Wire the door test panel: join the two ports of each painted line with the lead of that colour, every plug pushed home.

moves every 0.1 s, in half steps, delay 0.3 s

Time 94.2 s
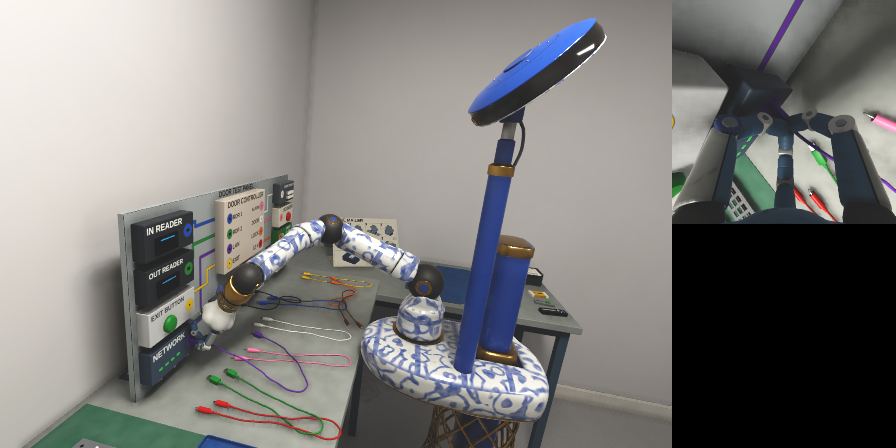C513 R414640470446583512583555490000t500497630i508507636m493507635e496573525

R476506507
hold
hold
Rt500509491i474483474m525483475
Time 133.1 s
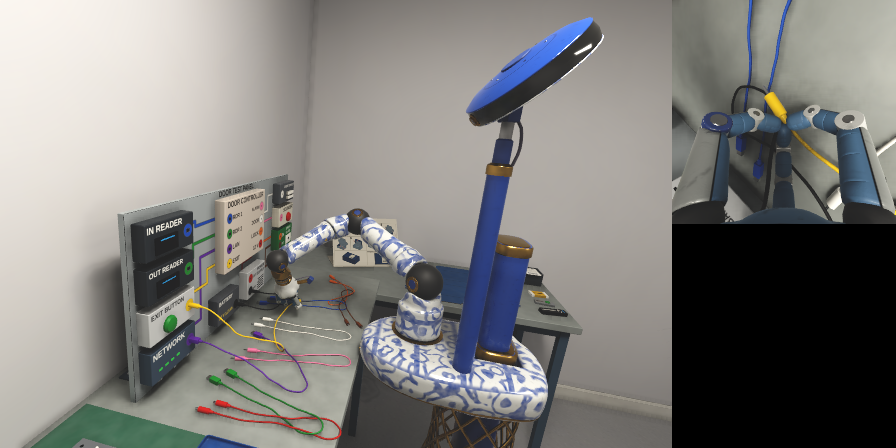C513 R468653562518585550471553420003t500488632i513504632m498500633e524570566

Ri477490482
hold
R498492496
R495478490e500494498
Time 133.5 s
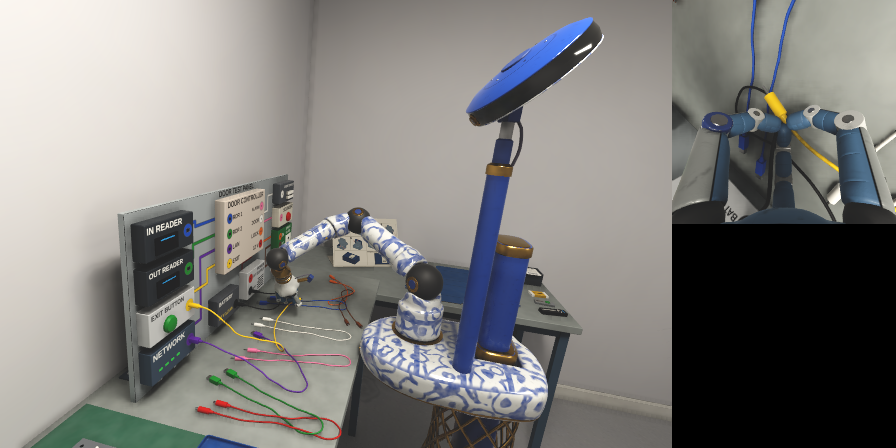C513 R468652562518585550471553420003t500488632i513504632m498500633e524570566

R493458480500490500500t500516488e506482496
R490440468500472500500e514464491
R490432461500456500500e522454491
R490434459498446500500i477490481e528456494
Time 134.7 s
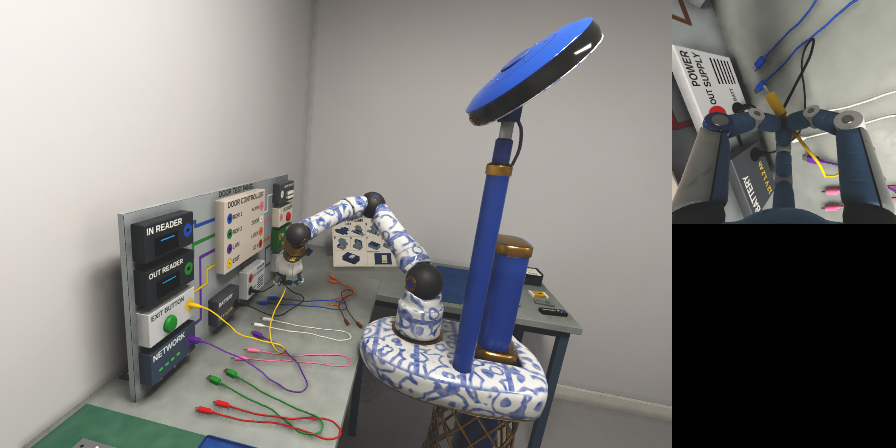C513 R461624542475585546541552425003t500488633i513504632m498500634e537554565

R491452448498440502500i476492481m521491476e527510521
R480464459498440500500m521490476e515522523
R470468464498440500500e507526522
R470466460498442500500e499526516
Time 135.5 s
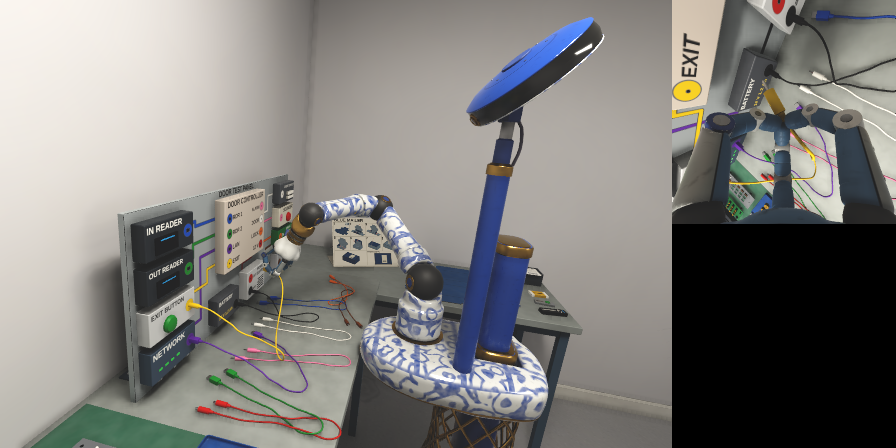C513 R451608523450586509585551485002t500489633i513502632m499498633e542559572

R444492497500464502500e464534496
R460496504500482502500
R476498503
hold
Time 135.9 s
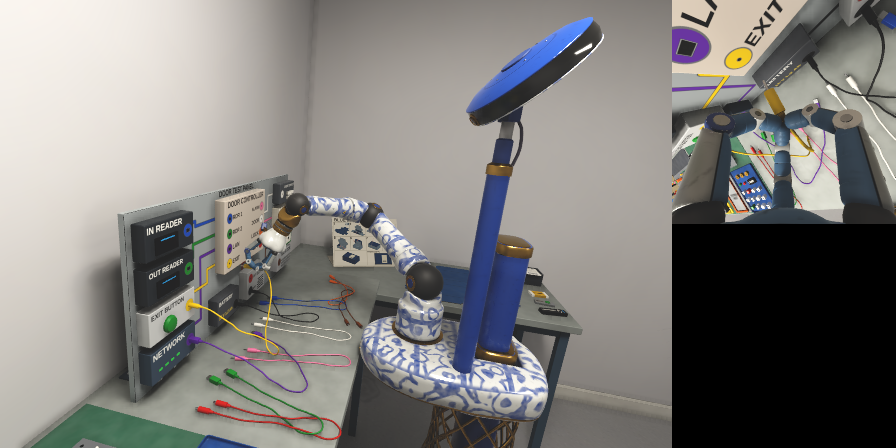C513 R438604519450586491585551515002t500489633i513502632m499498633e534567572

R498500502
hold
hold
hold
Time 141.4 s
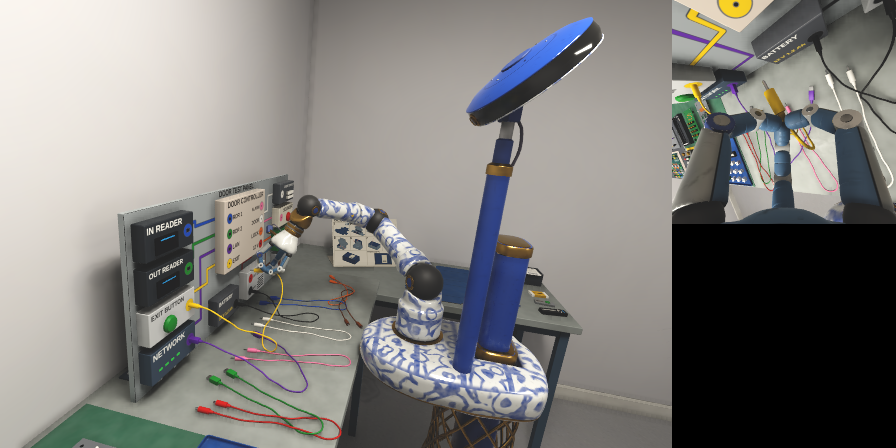C513 R456607516454585476575552540002t500489633i513502632m499498633e547577582

R550564499498438500500e513588513
R544568500498440500500e504578506
R542570498500440498500e498568500
R538574496500440498500e490564495
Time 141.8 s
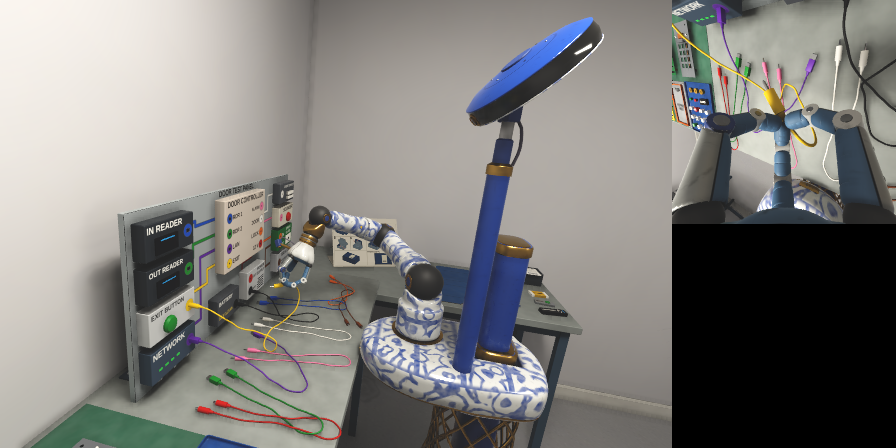C513 R470619515469585458551552569002t500489633i513502632m499498633e553595586

R534578492500440500500e485562491
R533582484498440500500
R531584476500442500500
R526582471500448500500e473514489
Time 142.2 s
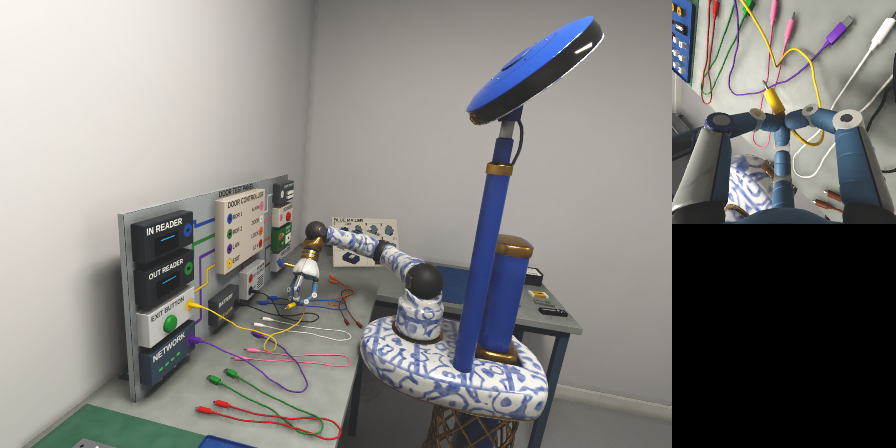C513 R479635515490585449516552584002t500489633i513502632m499498633e552610586

R522572467500458500500e471504490
R517550473500476500500
R509530479500492500500i477490481
R503514490t500511490i482493487m513495484
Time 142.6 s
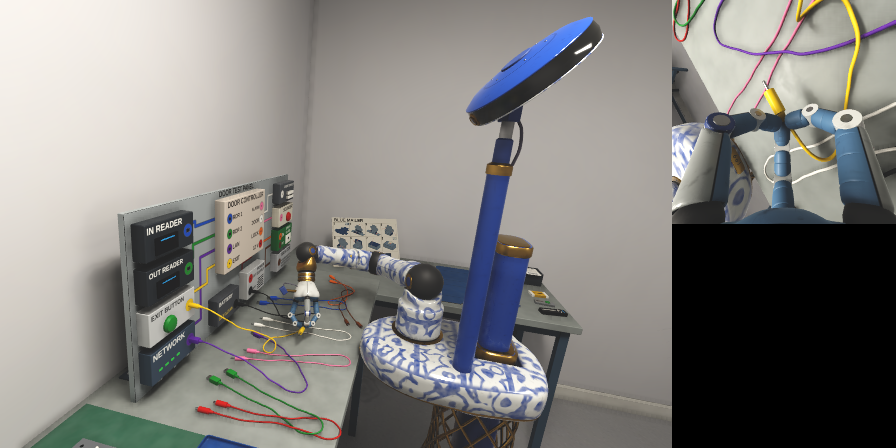C513 R486653509512585448482553583002t500489633i513502632m499498633e546615583

Rt500500497i494500496m498504495
Rt500493499i503505500m486511499
Rt500492501i504506501m484511500
Rt500493501i506507501m484510501
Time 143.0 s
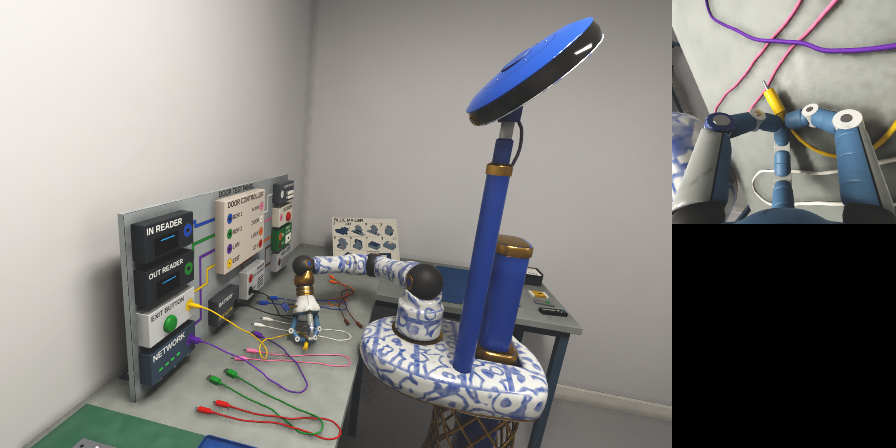C513 R488659506515585449476553581002t500489633i513503632m499499633e545617582

Ri503504501m493504501
Rm498501501
R500498500m501499501
R500494502
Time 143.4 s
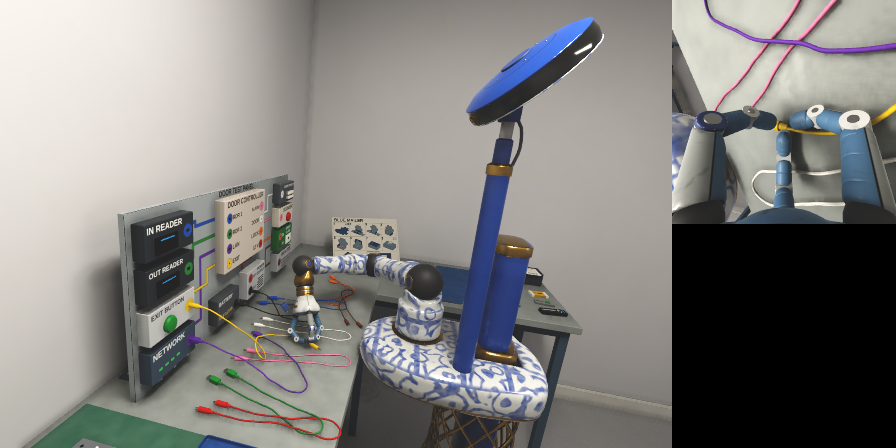C513 R488659506515585449476553581022t500481633i517509632m483510632e545617582

R500490506
R497484510
R495476514
R495468518
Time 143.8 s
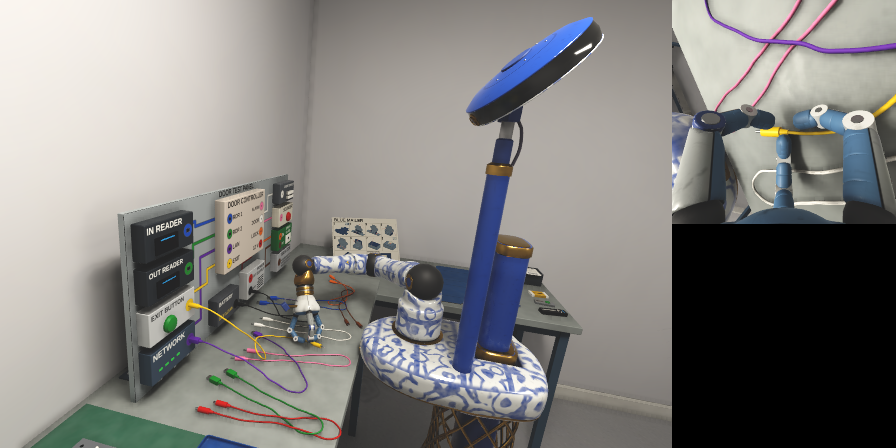C513 R488658506515585449476553581023t500480632i517510633m483510633e546616582

R493464520
R493466520e498484502
R495472516e500490502
R497482510e498494500
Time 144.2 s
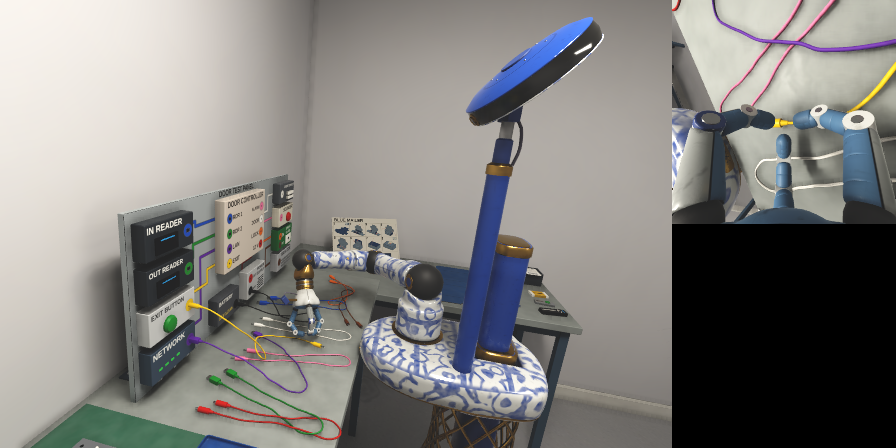C513 R487652510515585449476553581023t500480632i517510633m483510633e546612583

hold
hold
hold
R500488500500496500500
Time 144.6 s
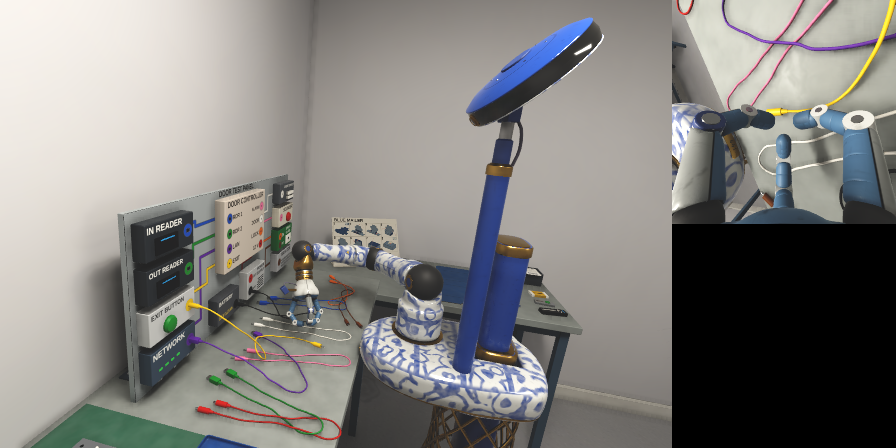C513 R486647513515585449476553581023t500480632i517510633m483510633e546611584

R500476500500492500500
R500472498500478500500
R500474496500462500500
R498484494500452500500e449464481
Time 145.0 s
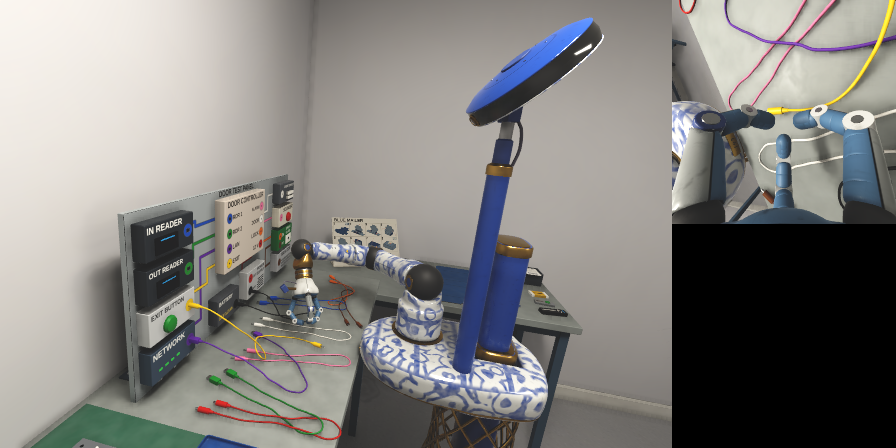C513 R486645513517585450474553581023t500480632i517510633m483510633e545609583

R498496494500448500500e447462477
R500510494500448500500e453462479
R500518496498450500500
R498522498500454500500e463452476
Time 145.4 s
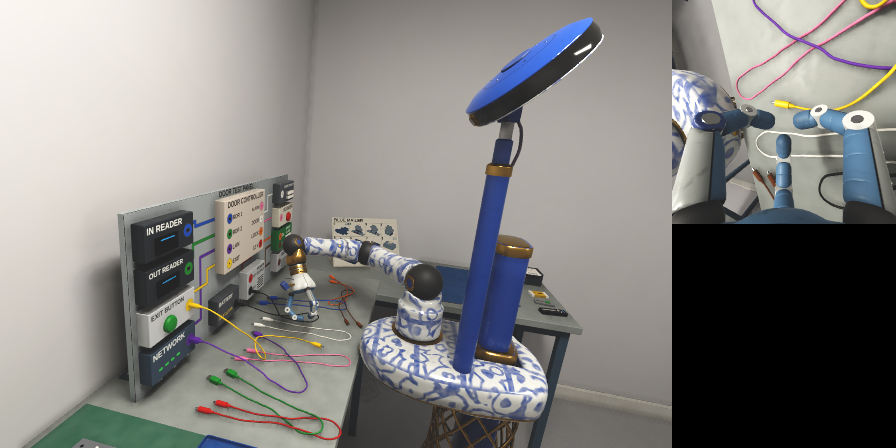C513 R486642512532585458449553568023t500480632i517510633m483510633e535603580

R498522498500462500500e469442478
R500518498500476500500e477470483
R498516498500488502500e490496493
R500510500
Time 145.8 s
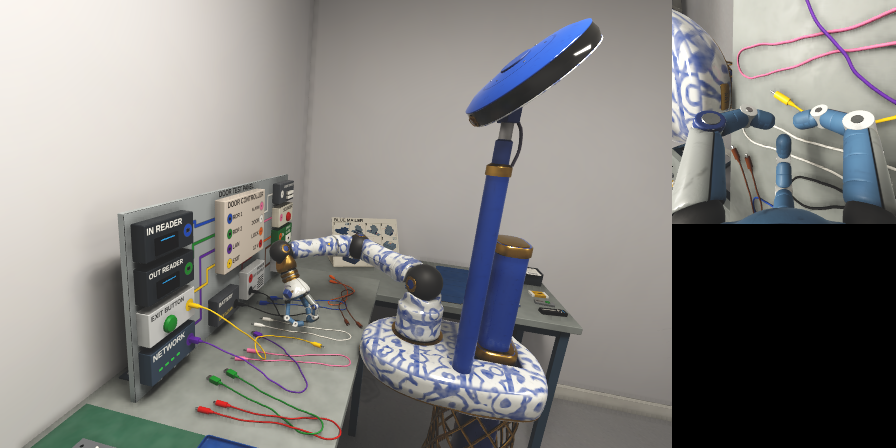C513 R486646511545585471429553546023t500480632i517510633m483510633e526594574

R500502500500498500500
R500500500
hold
hold
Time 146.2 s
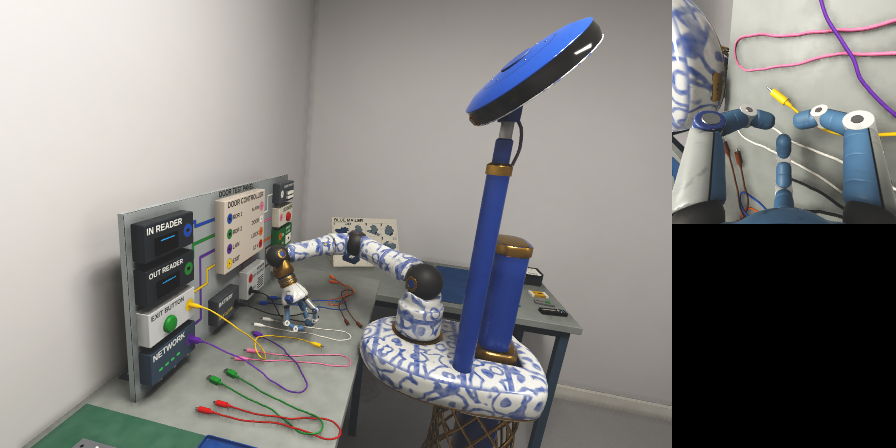C513 R486648511546585474426553542023t500480632i517510633m483510633e525593573

hold
R506508496500498500500
R514520491500496500500
R521530485500492502500
R525536483500490502500
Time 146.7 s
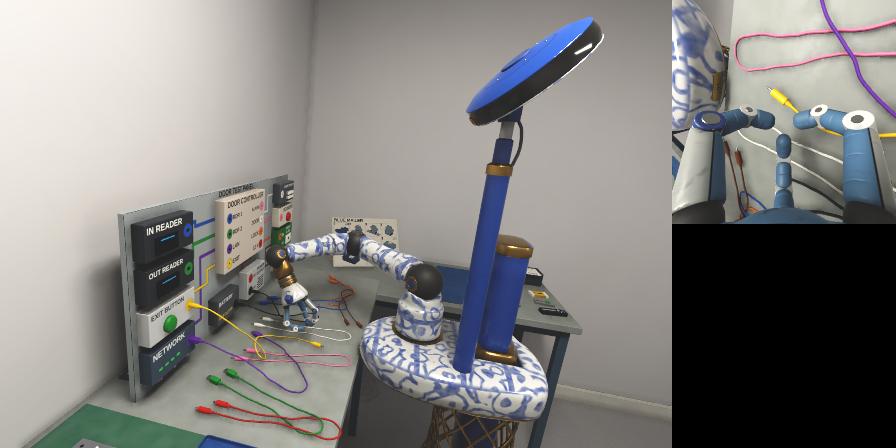C513 R486648511546585474426553542023t500480632i517510633m483510633e524594573

R519534487500492500500
R510528491
R504520496
R502512498
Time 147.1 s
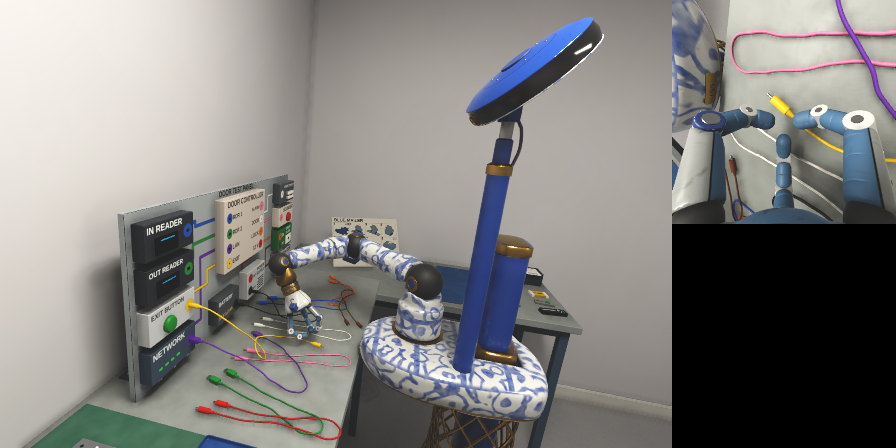C513 R491655508547585477424553537023t500480632i517510633m483510633e524597573

R502506500
hold
hold
hold
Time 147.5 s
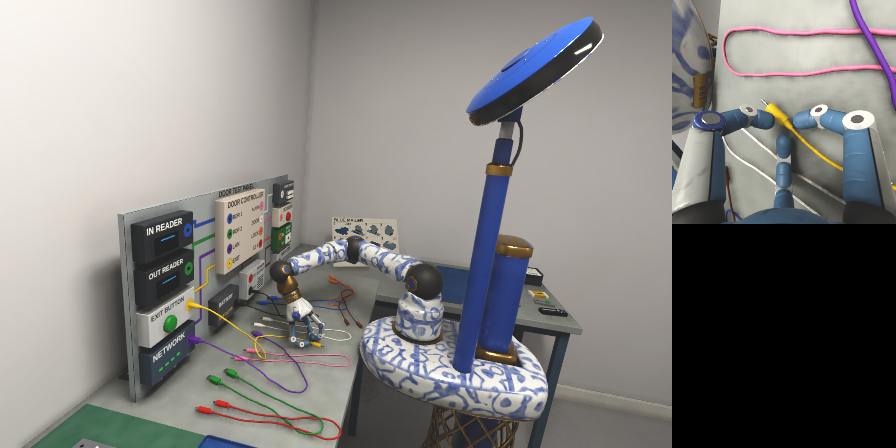C513 R492659507548585477424553537023t500480632i517510633m483510633e524599573

R500500500
R500502500502498500500
hold
R500502500
R500502500
R500504500
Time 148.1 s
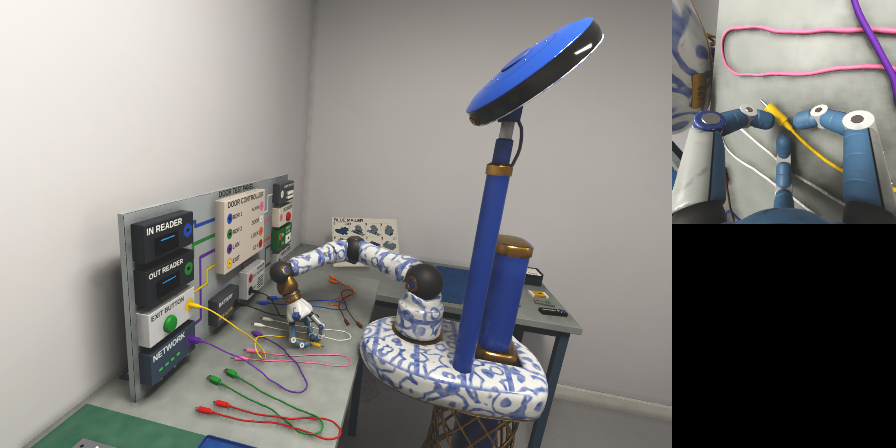C513 R492660507548585478423553536023t500480632i517510633m483510633e524599573

hold
hold
R500504500498500500500
R500506500t500503500i498499500m503499500
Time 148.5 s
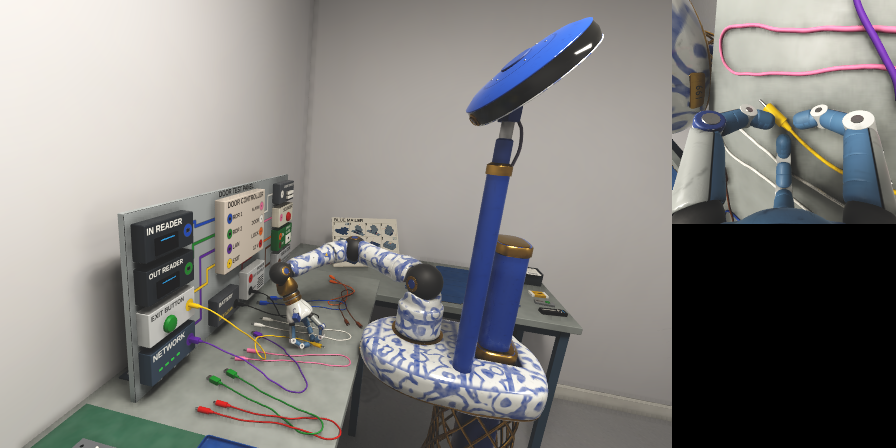C513 R492660507548585478423553536023t500480632i517509632m483509633e524599573

R500506500t500505500i496498500m505498500
hold
Rt500504500i496499500m505499500
Rt500499500i496499500m505499500
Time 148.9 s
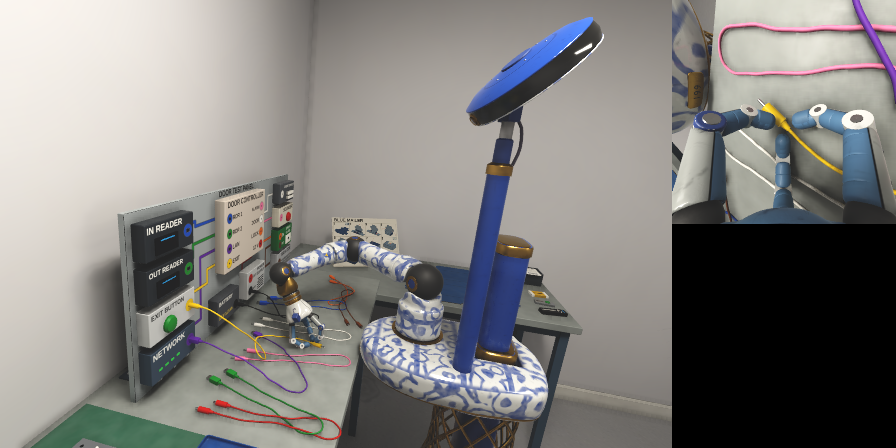C513 R491661508548585477423553536019t500483632i516508632m484507632e524599573

Ri496499500m504498500
Ri496498500m504498500
Rt500499501i496499501m504498500
Ri496499501m500501500
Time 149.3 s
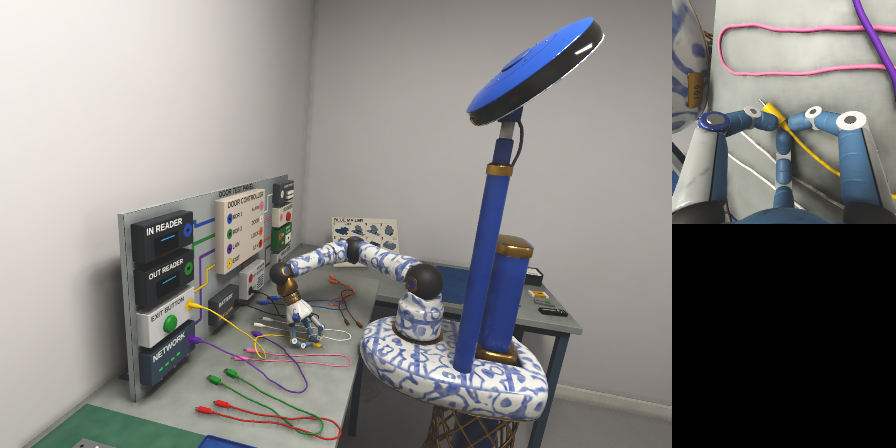C513 R492661507548585477423553536012t500483632i512506632m490505632e524599573

Ri496498500
Rt500503499i496498497m505498497
Ri496498496m507497496
hold
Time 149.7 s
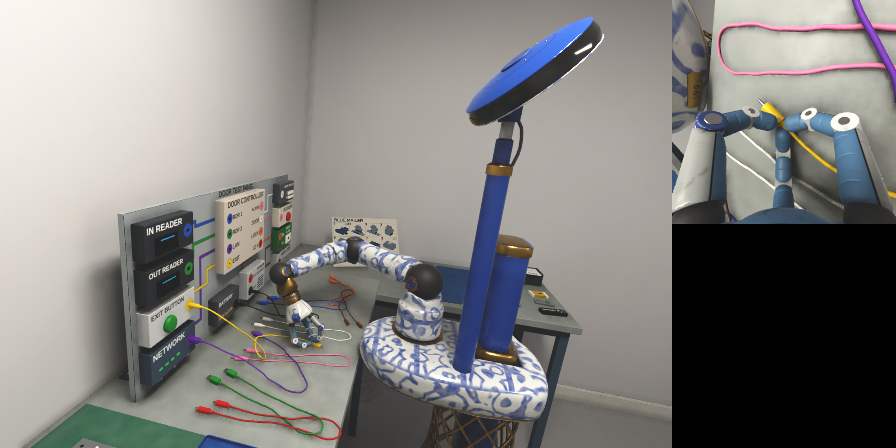C513 R491661508548585477423553536009t500483632i509504633m490504633e524599573

R500498500t500503499m506498497
R500492500
R500486500t500502500i494498497
R500480500t500503500i493498496m507497496
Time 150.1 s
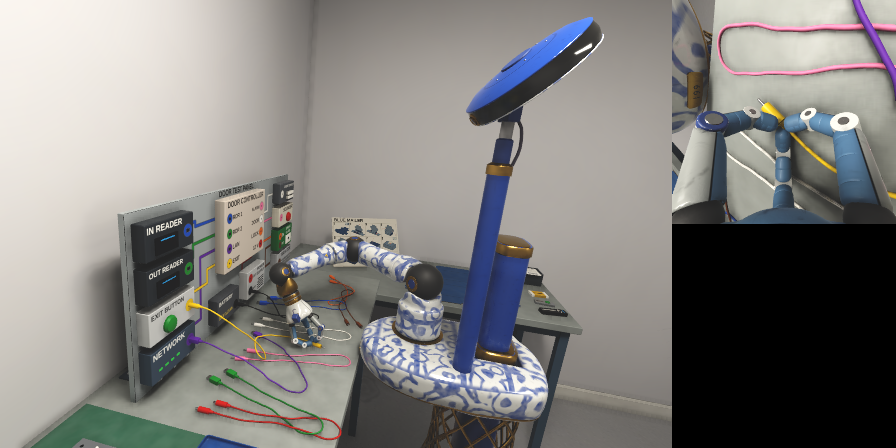C513 R491661508548585477423553536007t500485631i509504632m492504632e524599573

R500474500t500503499i492497495
R500470500t500503498i491497494m509496494
R500472500t500503499i490497494m510496494
R500478500t500503499i490497493m510497493
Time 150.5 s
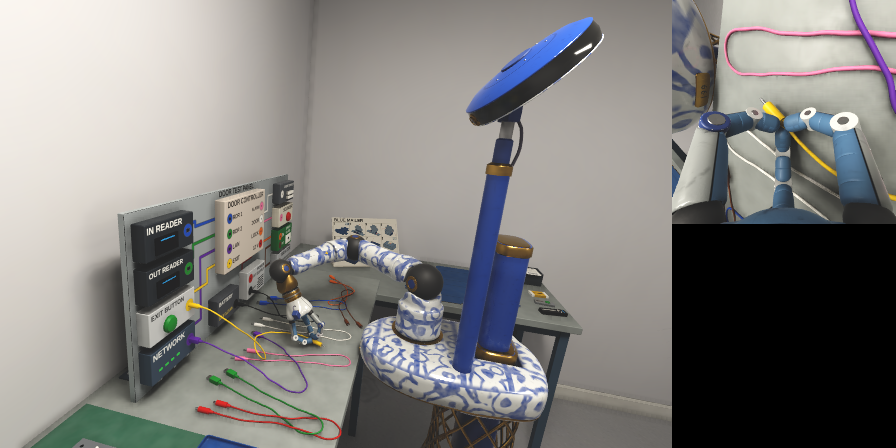C513 R491657508548585477423553536004t500488630i509503633m492503633e524597573

R500488500i489497493m511497493
Rt500503499i488496492m512496492
Rt500503499i487496491m513496491
Rt500504498i486495490m514495490
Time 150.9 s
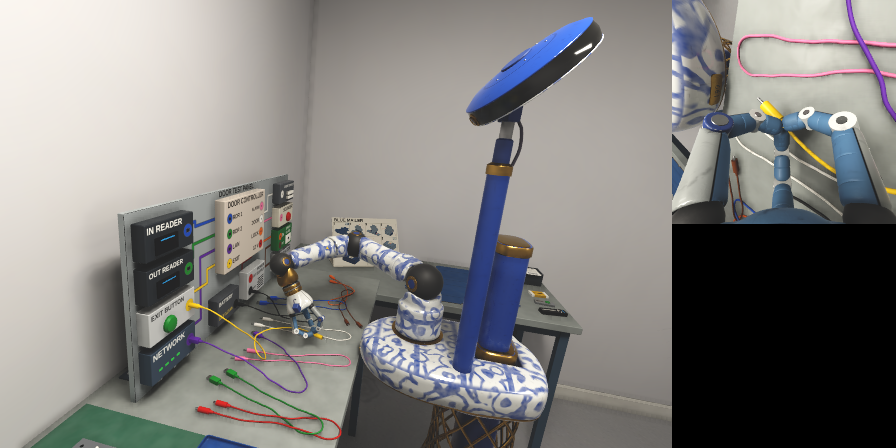C513 R491652508548585477423553536002t500490629i509502633m492501632e524594573

R500496500t500505498
R494484502i485495489m515494489
R486468507500504500500t500506497i484494488m516494488
R479452511500520500500i483494487m517493487
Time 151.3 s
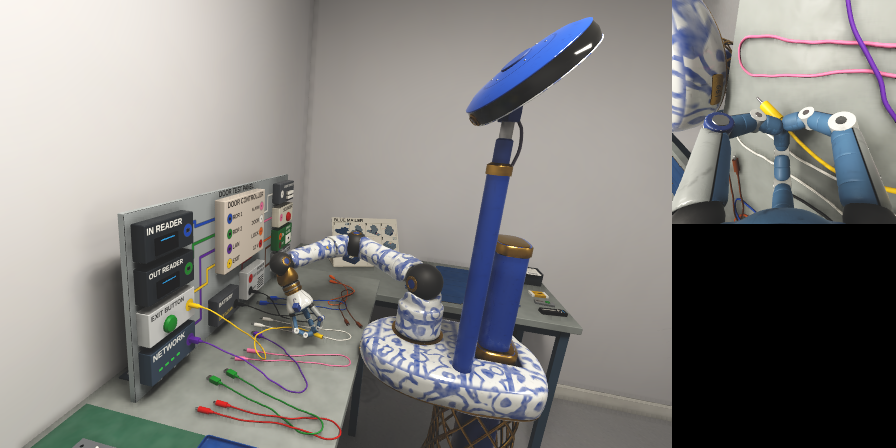C513 R491652508548585477423553536002t500490629i509502633m492501633e524594573

R475442513500540500500t500507496i482493486m518493486e523476513
R473442514500552500500
R475446511500558500500t500508495i481492484m519492484
R474452509500560500500t500509494i480492483m520492483
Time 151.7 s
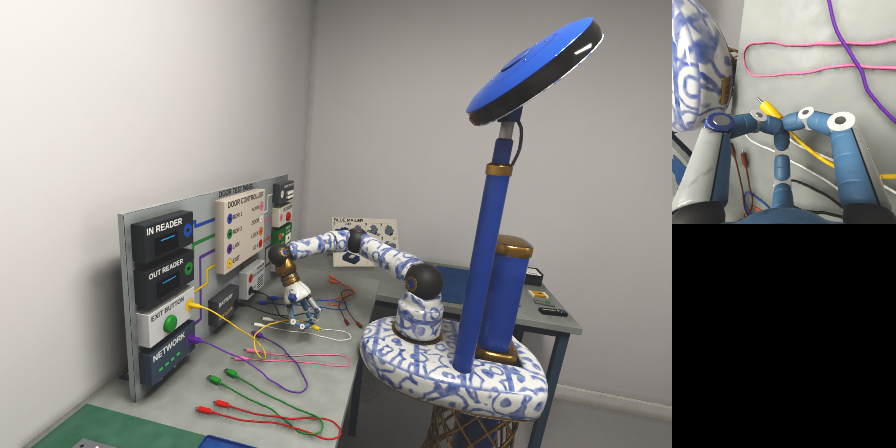C513 R487642509544585471429553547001t500491630i509501634m492501633e527589574

R474454509500560500500i479492482m521491482
R476458509500560500500t500510493i479491481m521491481
R476460509500560500500i478491480m522490480
R474462507500560500500t500511493
